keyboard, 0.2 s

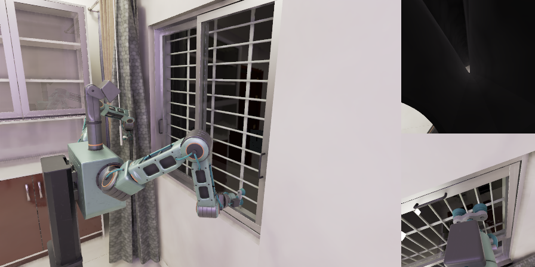R 203 524 972, 80 16 58, -15 99 -7, 40. L -592 486 1824, -27 79 55, 96 16 25, 40. Camera 1697, 1 23 97, 100 -2 0

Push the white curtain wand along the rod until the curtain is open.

R> d6 w4 L> d7 w2
